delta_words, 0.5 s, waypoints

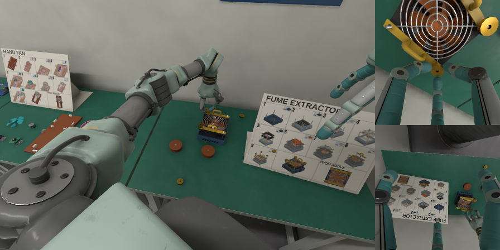R 304 213 216, 0 100 0, -79 0 62, 142, tips 0 -82 147, 71 41 147, -71 41 147. L 91 537 623, 0 100 0, -55 0 -84, 25, tips 0 20 146, 18 -10 146, -18 -10 146. Base. Head 38 46. Camera 646, 0 72 69, 100 0 0

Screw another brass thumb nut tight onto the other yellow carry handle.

R right 0 tipaway 0 L away 1 ccw 5 open 1t500499500i499499500m500500500 B500500500
